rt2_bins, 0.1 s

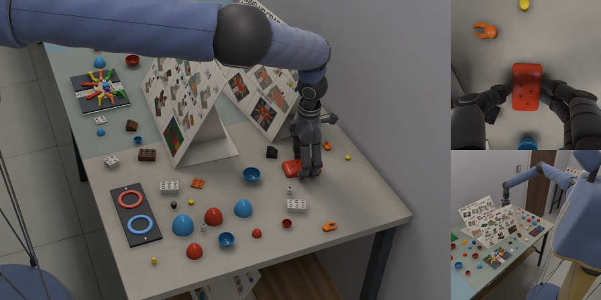R 746 -642 822, 0 0 -100, -56 -83 0, 51, tips 0 -36 176, 15 37 178, -15 38 178. Base. Camera -355 -1361 1999, 55 51 -66, 68 -73 1

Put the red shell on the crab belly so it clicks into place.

0 128 128 130 128 128 128 194 128 128 128 128 128 128 128 128 128 128 128 128
